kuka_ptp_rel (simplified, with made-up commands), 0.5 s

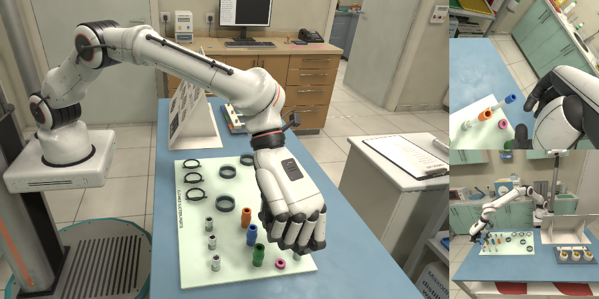R joints 40 44 57 -42 59 17, 634 -559 86, -13 -4 -99, 44 -90 -2, 14, tips 25 41 155, 25 92 157, 9 62 105, -14 57 94, -31 55 84. Torso joints 450. Base. Camera 440 -939 541, 15 84 -52, 99 -16 4

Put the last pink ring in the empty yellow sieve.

PTP_REL {A1 -0.66, A2 4.01, A3 0.39, A4 -5.35, A5 -0.54, A6 10.09}
GRIP(14.3)
